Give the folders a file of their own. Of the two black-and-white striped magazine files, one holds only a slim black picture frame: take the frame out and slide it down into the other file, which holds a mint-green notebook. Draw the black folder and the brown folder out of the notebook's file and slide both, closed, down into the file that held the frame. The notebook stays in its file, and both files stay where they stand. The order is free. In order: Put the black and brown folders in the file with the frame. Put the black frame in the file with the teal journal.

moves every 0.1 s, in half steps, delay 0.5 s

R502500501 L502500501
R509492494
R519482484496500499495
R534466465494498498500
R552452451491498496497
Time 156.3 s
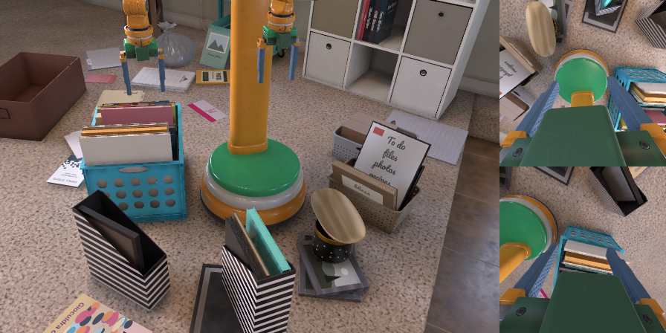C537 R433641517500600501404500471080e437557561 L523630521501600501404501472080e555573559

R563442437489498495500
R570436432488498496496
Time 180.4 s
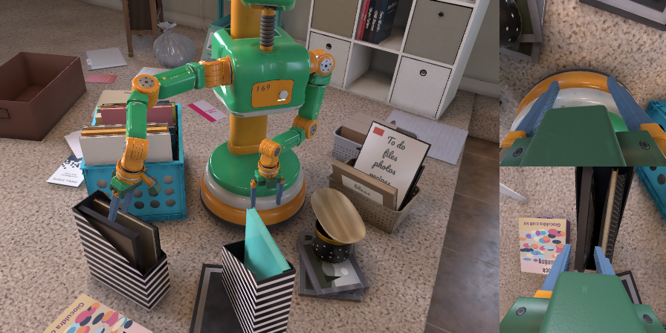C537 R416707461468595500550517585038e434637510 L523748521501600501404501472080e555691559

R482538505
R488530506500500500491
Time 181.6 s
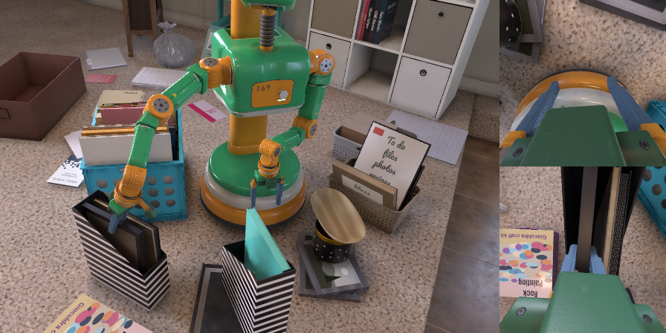C537 R411724466463592513551508586017e443647503 L523748521501600501404501472080e555691559

hold
hold
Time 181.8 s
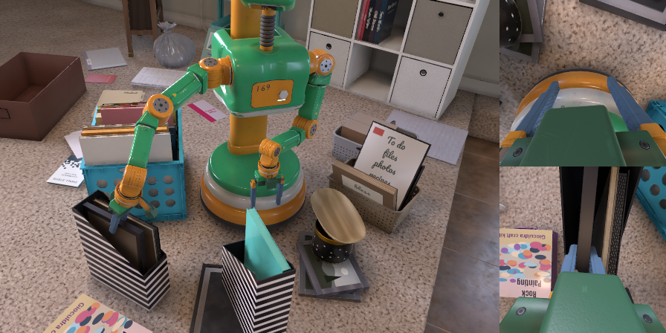C537 R411724466463592514551508586017e443647503 L523748521501600501404501472080e555691559

R500494503
hold
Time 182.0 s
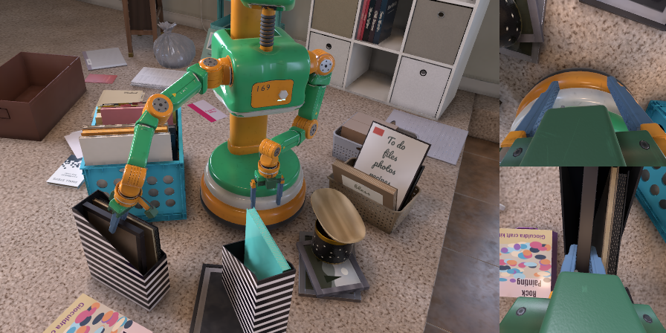C537 R411724466463592514551508586017e443647503 L523748521501600501404501472080e555691559

R502494501
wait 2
R502482501
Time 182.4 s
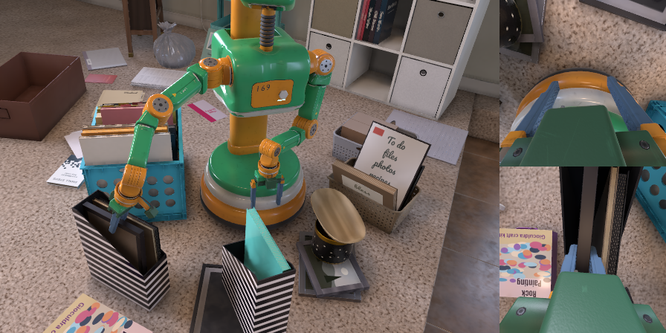C537 R411724466463592514551508586017e443647503 L523748521501600501404501472080e555691559

R503464500
R504450498500500500500
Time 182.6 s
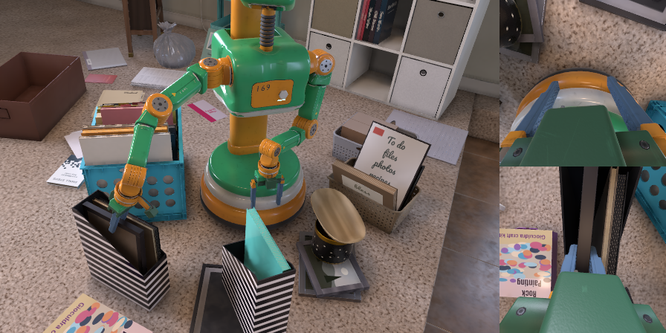C537 R411724466463592514551508586017e443647503 L523748521501600501404501472080e555691559

R504444498
R504440498
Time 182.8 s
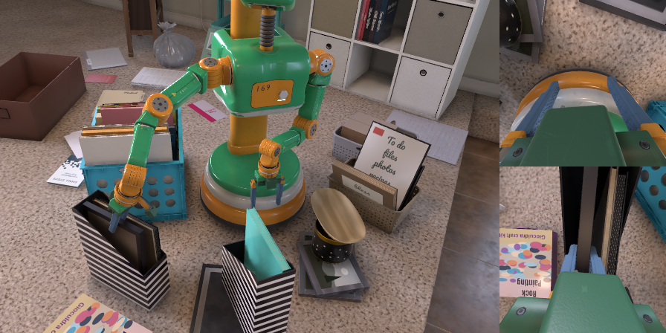C537 R411724466463592514551508586017e443647503 L523748521501600501404501472080e555691559

R504436501500500500500
R506432502
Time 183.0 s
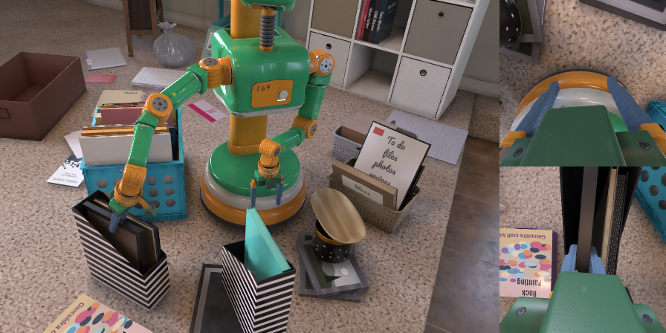C537 R411722466463592514551507586017e442645504 L523748521501600501404501472080e555691559

R507426500
R507420500
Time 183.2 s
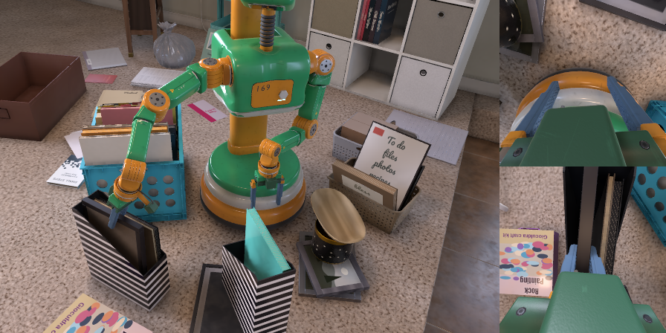C537 R411717466464592514551507586017e440642505 L523748521501600501404501472080e555691559

R508414503
R511408505
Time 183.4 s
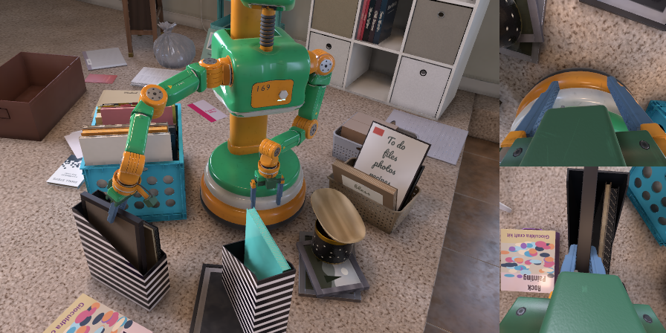C537 R412711466464592514551507586017e439639506 L523748521501600501404501472080e555691559

R513400506e503462507
R517394504497498500500
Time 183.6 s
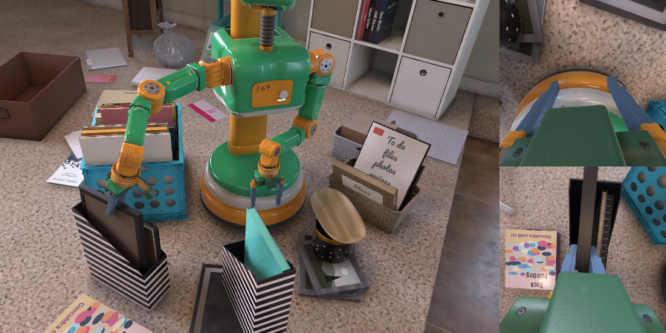C537 R412703466464592515551506586017e438636507 L523748521501600501404501472080e555691559

R520386502496498499500
R528384495496500499500
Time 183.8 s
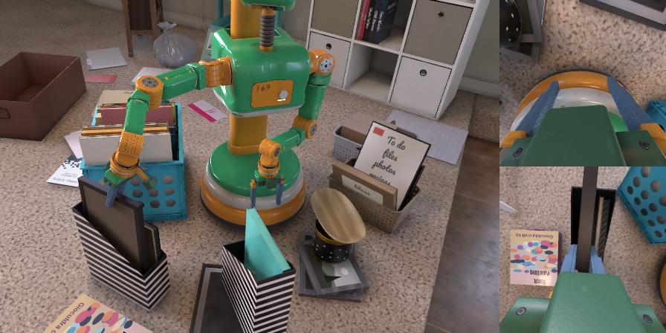C537 R413695466464592515551506586017e437633508 L523748521501600501404501472080e555691559

R534388487496498499500
R542396478494482501500
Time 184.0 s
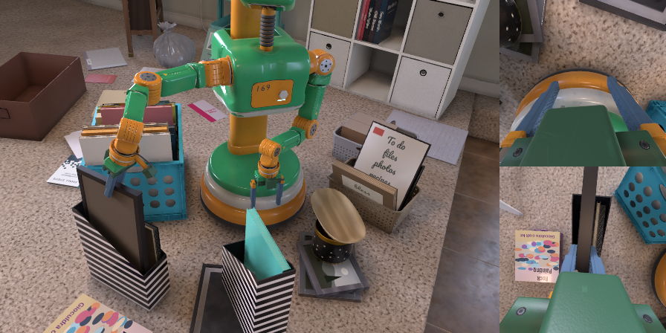C537 R414688466464592515551506586017e437632508 L523748521501600501404501472080e555691559

R550410474494464501500
R552430471496450502500
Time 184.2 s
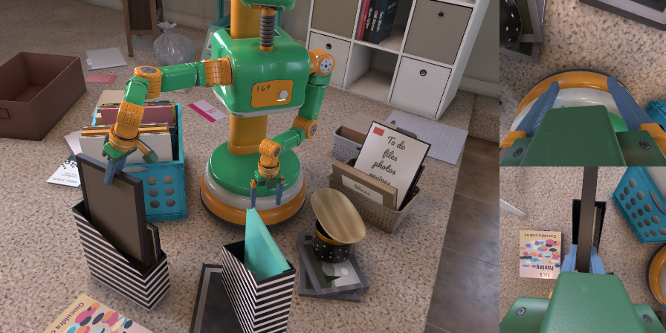C537 R416674466465593514551506586017e438625509 L523748521501600501404501472080e555691559

R549450471499444502500
R545466473499440502500
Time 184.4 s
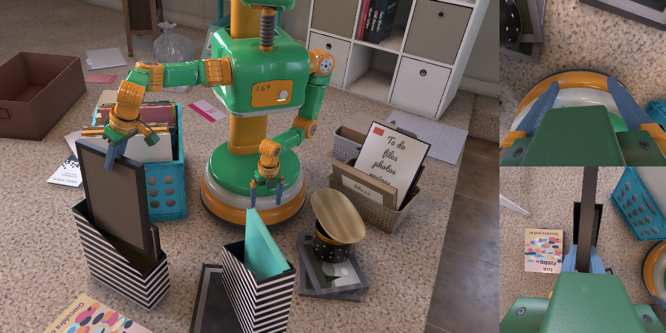C537 R419662466466593513551506586017e443620506 L523748521501600501404501472080e555691559

R544476475500438500500e499488512
R543482476500438500500e496488512
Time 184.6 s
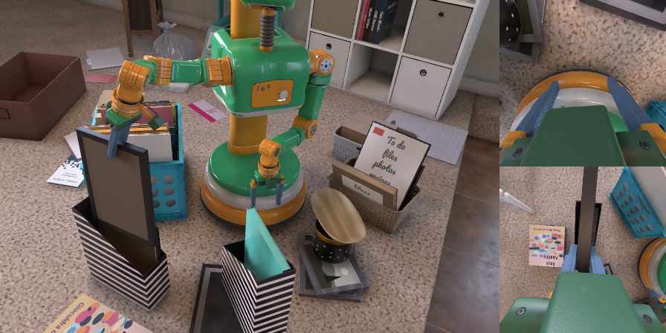C537 R422654464466594510547507588017e446617505 L523748521501600501404501472080e555691559

R545484478500438500500
R546486479499438502500
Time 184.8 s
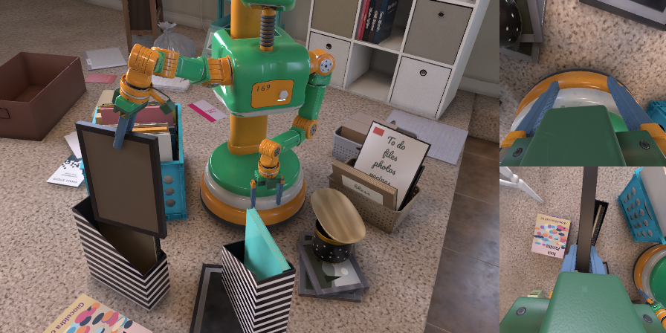C537 R429646460464593501526509596017e451611505 L523748521501600501404501472080e555691559

R548488480499440502500
R551490482499440502500
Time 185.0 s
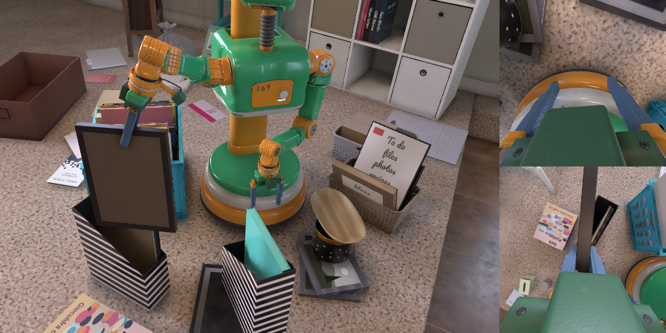C537 R433643457464593495509509599017e451611506 L523748521501600501404501472080e555691559

R558490487499438502500
R562492492500438500500
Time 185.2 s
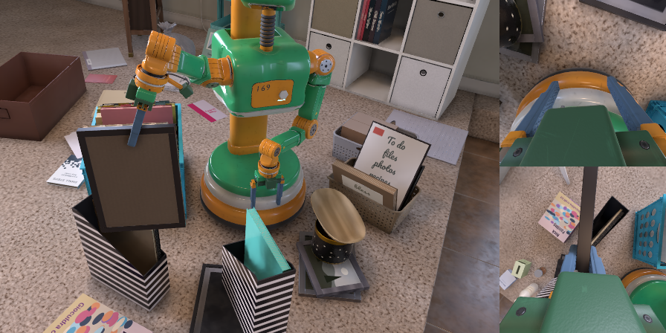C537 R437641455467593487487509599017e450609507 L523748521501600501404501472080e555691559

R565492494500438500500
R567494498499438502500
